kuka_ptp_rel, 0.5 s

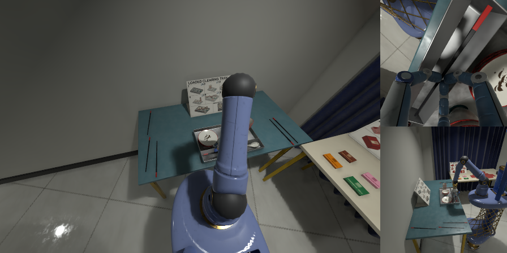R joints 16 41 -15 127 42 19 -69, 369 -163 823, 1 5 -100, 100 1 1, 4, tips 0 -13 134, 7 5 133, -7 5 133. Torso joints 584. Base. Camera 14 134 1602, 61 -14 -78, -23 -97 0

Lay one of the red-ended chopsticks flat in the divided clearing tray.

PTP_REL {A1 1.45, A2 1.75, A3 1.71, A4 -0.59, A5 0.85, A6 -1.55, A7 -0.95}
GRIP(0.0)
